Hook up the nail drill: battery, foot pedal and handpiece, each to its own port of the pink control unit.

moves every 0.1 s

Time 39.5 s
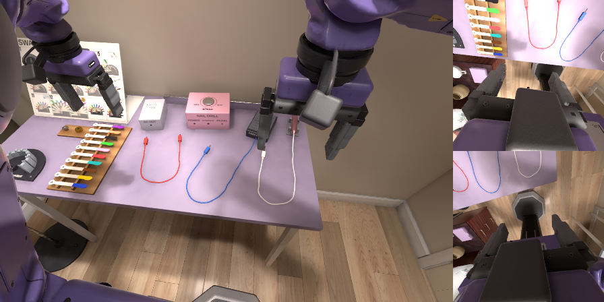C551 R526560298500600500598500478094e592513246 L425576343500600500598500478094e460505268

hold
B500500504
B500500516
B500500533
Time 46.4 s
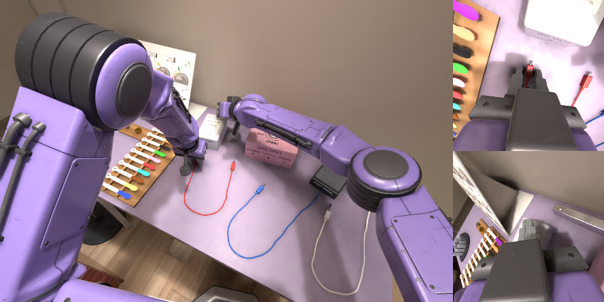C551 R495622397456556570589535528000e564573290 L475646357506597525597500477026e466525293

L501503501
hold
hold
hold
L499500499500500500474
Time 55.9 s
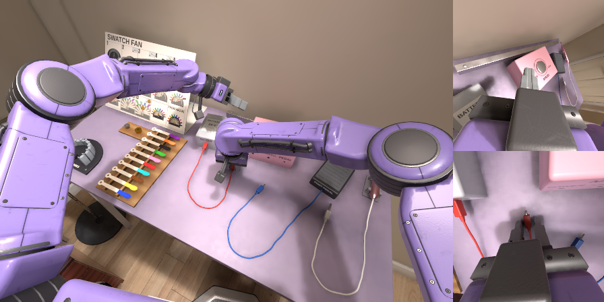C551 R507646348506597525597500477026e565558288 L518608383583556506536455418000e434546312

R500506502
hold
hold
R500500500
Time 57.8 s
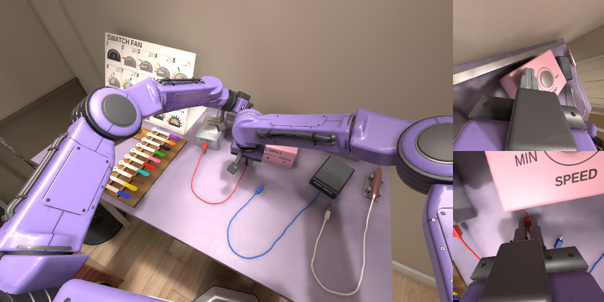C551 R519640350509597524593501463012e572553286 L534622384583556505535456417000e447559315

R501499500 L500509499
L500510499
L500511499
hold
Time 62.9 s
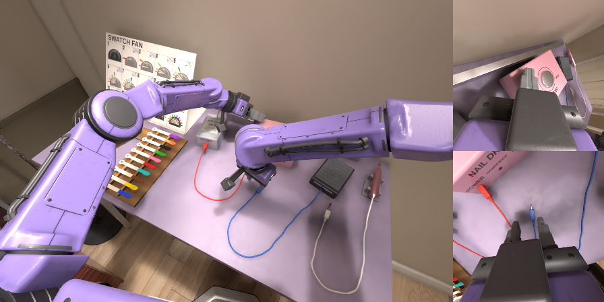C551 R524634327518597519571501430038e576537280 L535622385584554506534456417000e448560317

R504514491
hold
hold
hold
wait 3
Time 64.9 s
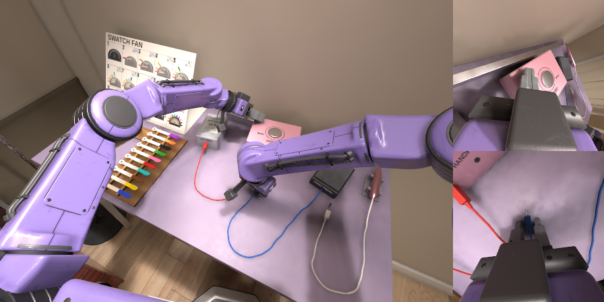C551 R526647327519596518571500429017e575543284 L535622385584554506534456417000e448560316

hold
hold
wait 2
R505492504500496500500
R510483507500492500500
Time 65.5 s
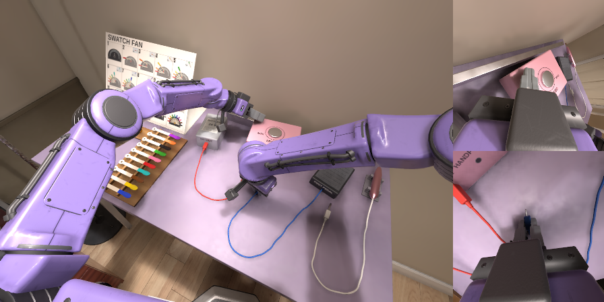C551 R527645327518596519573500431012e575543283 L535622385584554506534456417000e448560316

R518481513500486501500
R524488516500481500500
R528495520500479500500e535509492
R528498521500479500500
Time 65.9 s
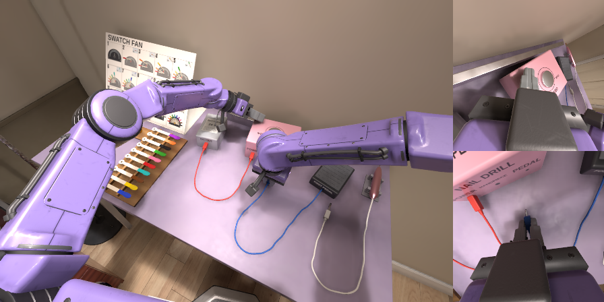C551 R535640331514597522585500448012e585542279 L535622385584554506534456417000e447560316

R524500521499483500500
R518500520500488500500
R511501515500494500500
R506501509500497500500
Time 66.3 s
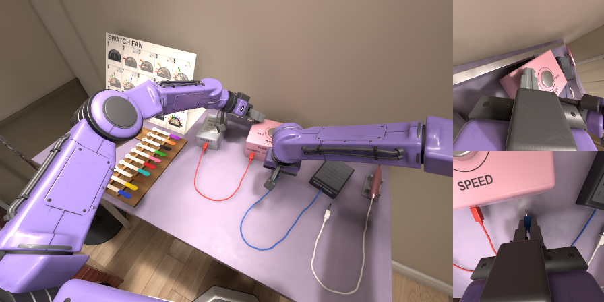C551 R542640338509597524593500464012e593546278 L535622385584555506535456417000e447560316

hold
R501501502
R500501502
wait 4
R507501505
R513501508500499500500
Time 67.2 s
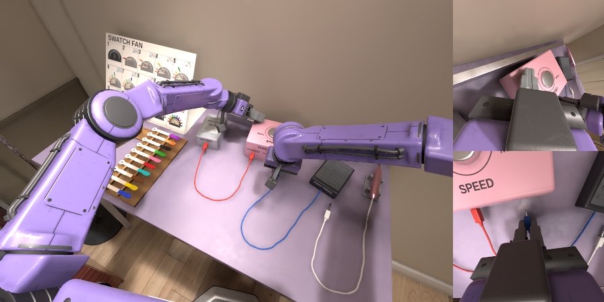C551 R543640339509597524593500464012e593547277 L535622385584554506534456417000e448560316

R513501509
R509501509e505505499
R505501510e502506501
R504501511
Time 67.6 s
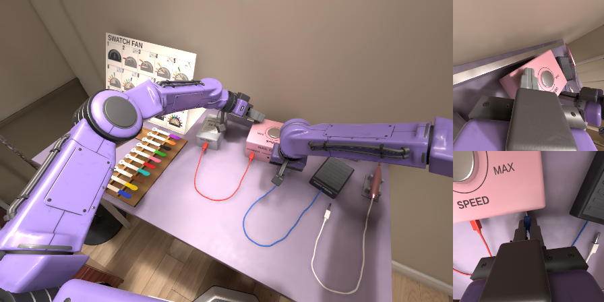C551 R547640342509597524594500465012e595548277 L535622385584555506535456417000e447560316

R503501512
R504501512
R504501514
R504501514
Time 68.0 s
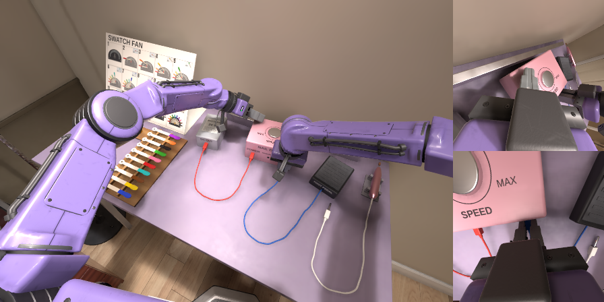C551 R548640344509597523594500465012e595549278 L535622385584555506535456417000e448560317

R504501513
hold
hold
hold
R500501504
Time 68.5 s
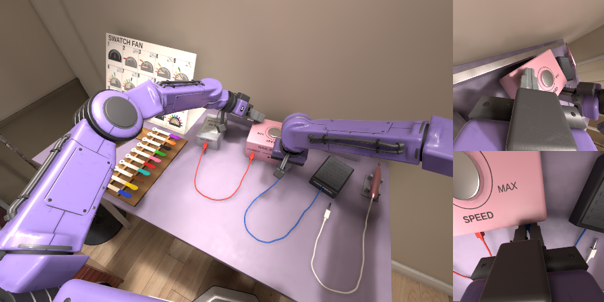C551 R549640346509597523594499465012e594550278 L535622385584555506535456417000e448560317

R499501501
R498501500
hold
hold
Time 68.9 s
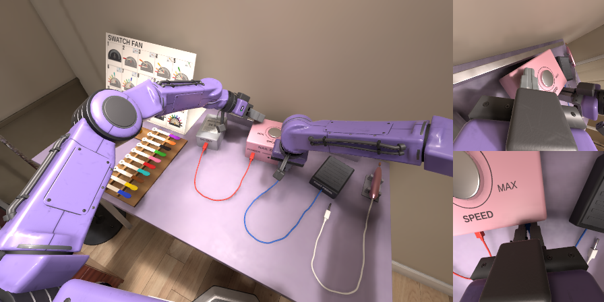C551 R549640345510596524594500465012e594549278 L534622385584555506535456417000e447560316

R498501500500500500520
hold
hold
hold
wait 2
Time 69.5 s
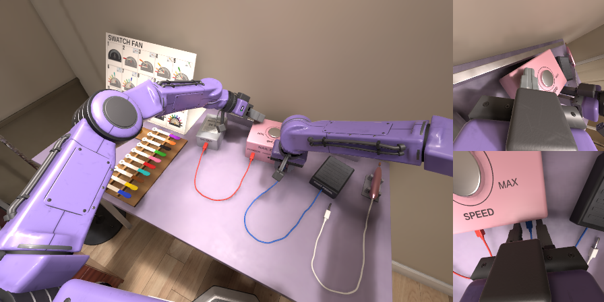C551 R548640345510596525594500465032e594549278 L535622385584555506534456417000e448560316

R501490496
R503479488499500501503e512488488
R512477474500502501500e521483479
R521484462499505500500e528483472
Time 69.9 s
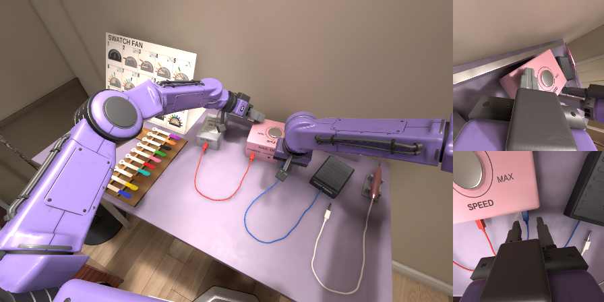C551 R550634340509596525593500464035e598545273 L535622385584554506534456417000e448560316

R528493453499508500500e530484467
R530498451499509500503e530488465
R531501450499509500500e530492463
R532502450499509499500e530495461
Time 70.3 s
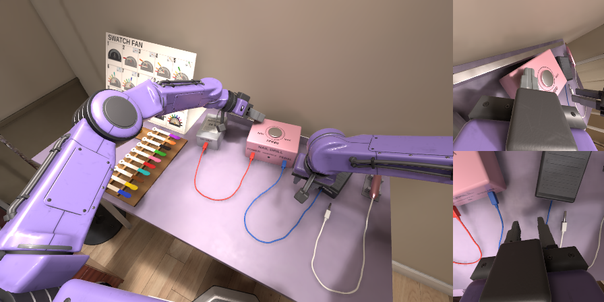C551 R558631324511596524590501456038e609539260 L535622385584554506534456417000e448560317

R532503450499509499500e530500459
R531505453499509500500
R524511466
R517516480
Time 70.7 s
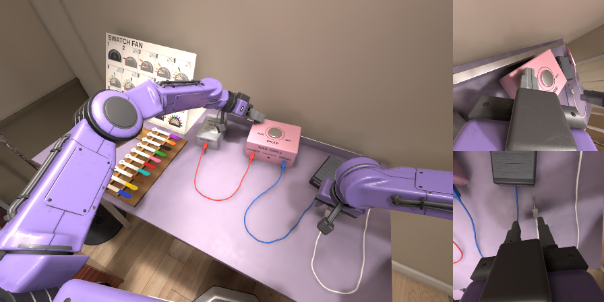C551 R570633304513596523584501446038e620541245 L534622385584555506534456417000e448560317

R509514492498501499500
hold
hold
hold
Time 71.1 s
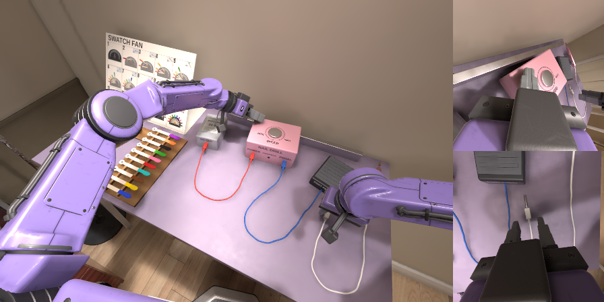C551 R572636301514597521584500445038e621543243 L535622385584555506534456417000e448560316

hold
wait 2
R502509504
R503518506500501500493
R503523506
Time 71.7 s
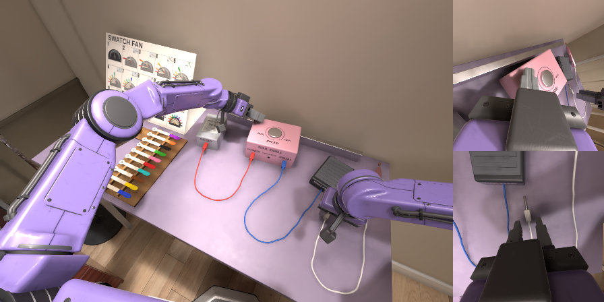C551 R573640302515597521583499444031e621543245 L534622385584555506534456417000e448560316

R503522506501500501495e499511509
R503517505e502511504
R502513504e501509504
R501508503500500500500e500504503
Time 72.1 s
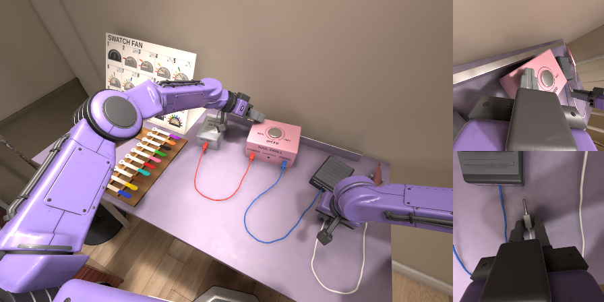C551 R573646303514597522583501445026e621547248 L534622385584555506535456417000e447560316

R501505503e499502503
Re499500501
hold
hold
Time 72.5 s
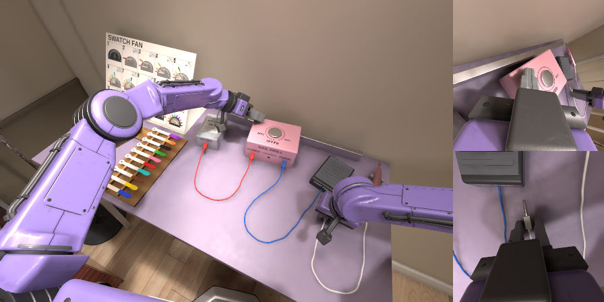C551 R574646303514596522583501445026e620547248 L535622385584555506534456417000e448560316

R500501502499500500474
hold
hold
R500501501500500500500
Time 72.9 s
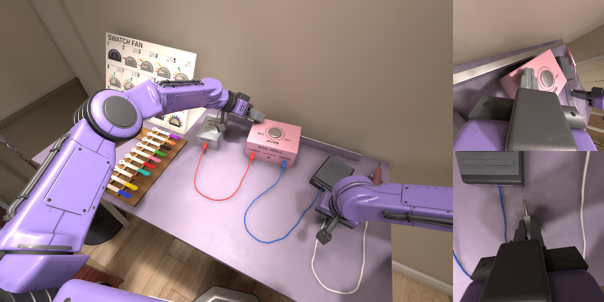C551 R574646304514597522583500444012e620547249 L535622385584555506534456417000e448560316

hold
hold
hold
R500489502
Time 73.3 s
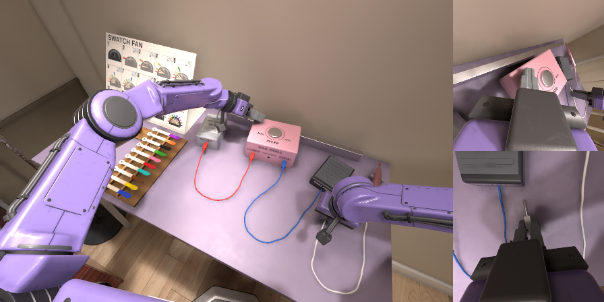C551 R573646303514597522583500444012e620547249 L535622385584555506534456417000e448560316

R498476504e503492489
R490467510500498500500
R480469517499496500500
R468479525499494500500
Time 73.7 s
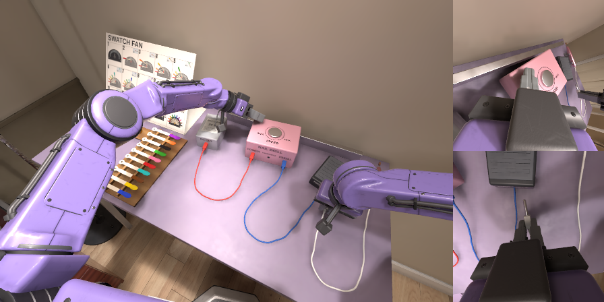C551 R569635307514597522585500447012e619542248 L534622385584555506534456417000e447560317

R461490530500494500500
R457499532500494500500e468495540
R457501532500493501500
R456501532500493501500
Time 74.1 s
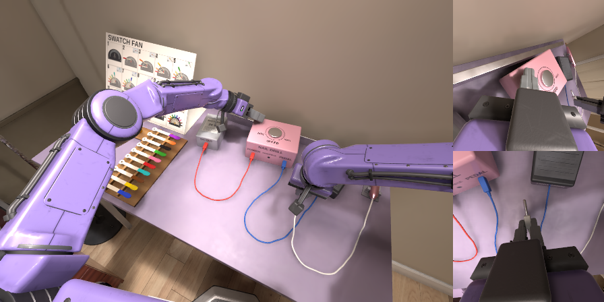C551 R553633318512597523589500454012e607539262 L535622385584555506535456417000e448560316

R457501533500493501500e466504532
R456501533500493501500e466507530
R457502533501493501500e466511528
R459506534501494500500e466513526
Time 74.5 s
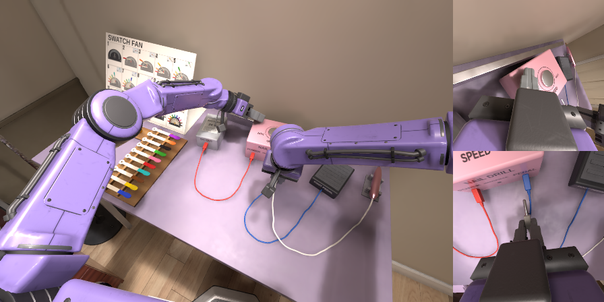C551 R537633330510597524593500462012e594540274 L535622385584555506535456417000e448560316

R464510533501495500500
R476515528500496501500
R489517521
R499514513
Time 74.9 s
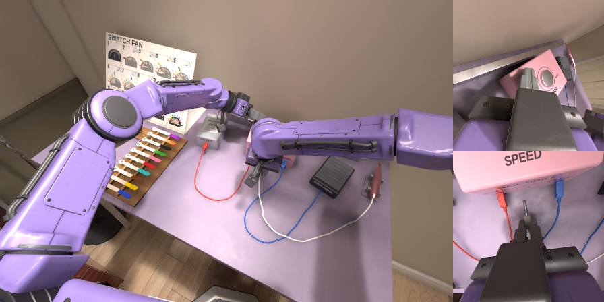C551 R529638339508597524594500466012e584546281 L535622385584554506534456417000e448560316

R502509507
hold
R501503503
hold
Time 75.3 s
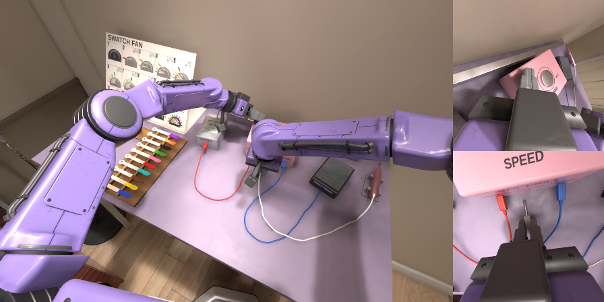C551 R529639340508597525594501466012e584547282 L535622385584555506534456417000e448560316

hold
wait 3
R506502503500500499500
R512503505
R513502506
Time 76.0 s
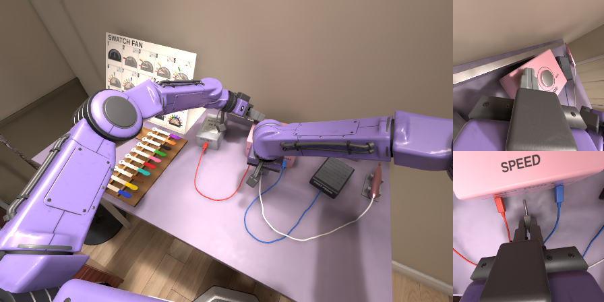C551 R530640341509596525594500466012e585547282 L535622385584555506534456417000e448560316

R509502507
R505501509e503505501
R503502511
R503501512
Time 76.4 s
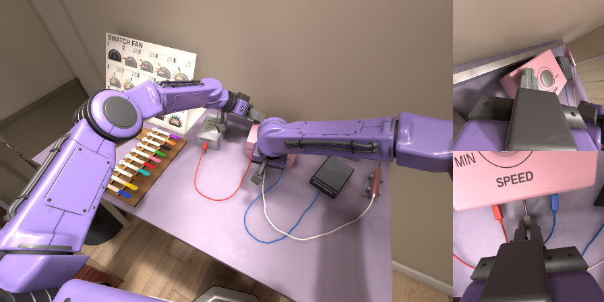C551 R534640343509597525594500466012e586549282 L535622385584555506534456417000e448560316

R504501512
R504502512
R504502513
R505502514
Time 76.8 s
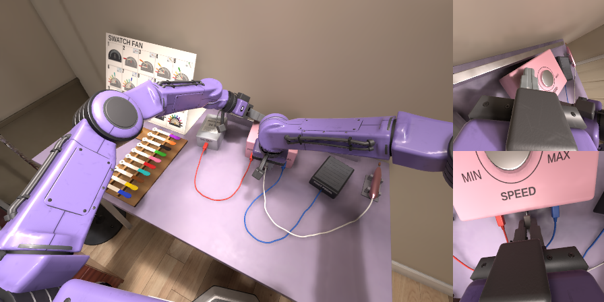C551 R535640347509597525594500466012e585550283 L535622385584555506534456417000e448560317

R505502513
R505502516
R506502518
hold
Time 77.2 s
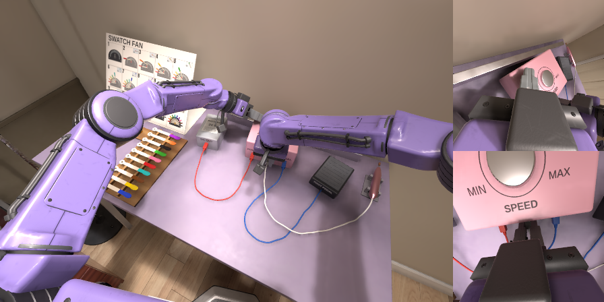C551 R536640350509597524594500466012e585552284 L535622385584555506535456417000e448560317

hold
hold
R502502504
R500502500e503500499
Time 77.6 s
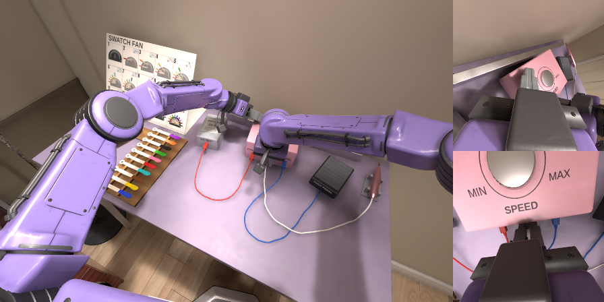C551 R536640350509597524594500466012e585552284 L535622385584555506535456417000e448561317

R500502499
L500511500
hold
hold
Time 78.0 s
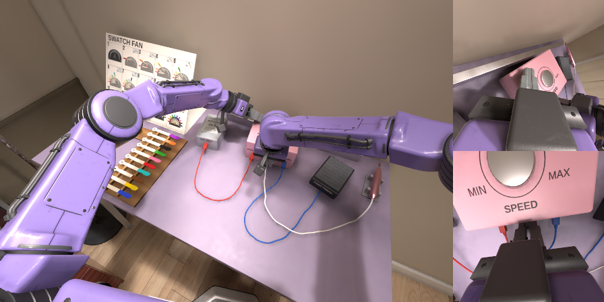C551 R536640350509596525594500466012e585552283 L535622385584555505534456417000e448560316

R500502499499500500520
hold
R500501500
hold
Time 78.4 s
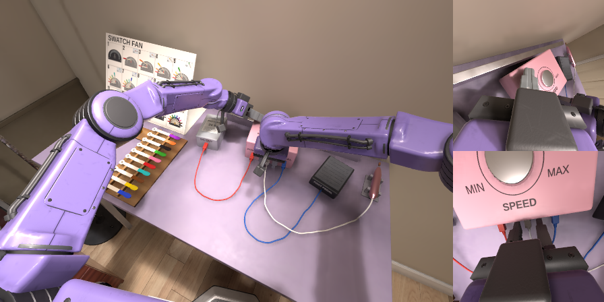C551 R536640349509596525594500466032e585552283 L534622385584555506534456417000e448560317

hold
hold
R500489497 L500501499
R499475492500500500510 L498491497499501502536
R501460482e513473484 L492479489
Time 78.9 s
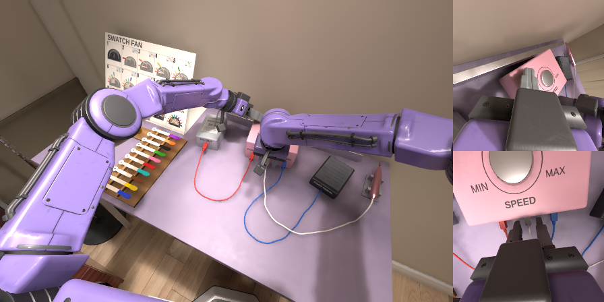C551 R536638348509597525594500466032e586548281 L534622384583555505535456417000e447559316

R503453471500500500511e518470479 L485468479500500500540
R506451463e522469474 L479469471500500500517
R508454462e521470472 L478475468
R508464469e517477475 L481484473
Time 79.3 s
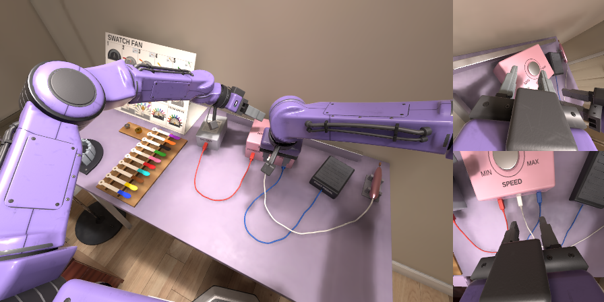C551 R537619336509596526594500467045e593537272 L528611375583556505535456417045e436544312

R507473477e512483480 L486490480e482479489
R504486486e506491489 L492495489
hold
hold
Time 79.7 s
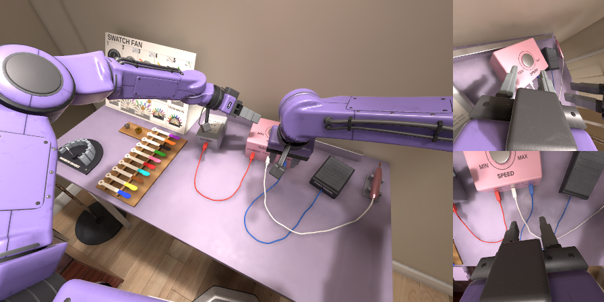C551 R539611329509596525594500466045e596532266 L524608370583556505535456417045e431539309

hold
R500500500
hold
R500499499
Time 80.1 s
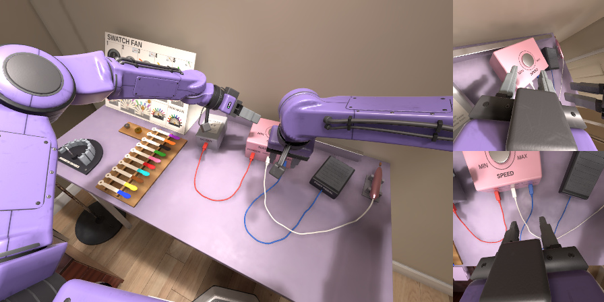C551 R539611329509596525594500466045e596532266 L524608370583556504534455417045e431539309

R500499498
R500499498
R500499499
hold
